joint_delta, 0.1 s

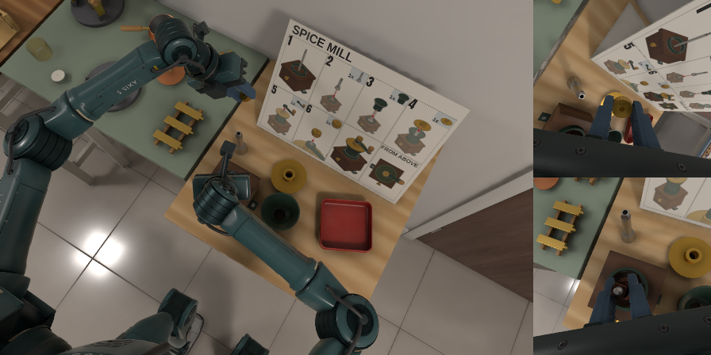R joints 70 5 -77 93 -134 81 50, 488 113 128, 44 28 -85, 54 -84 0, 17. L joints 83 32 -66 66 -93 77 57, 643 158 221, 30 -41 -86, 36 -79 50, 25. Torso joints 418. Base. Camera 304 -106 927, 27 17 -95, 52 -86 0

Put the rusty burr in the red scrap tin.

R515497512505515517499492 L500501500502500500501491 B500500500
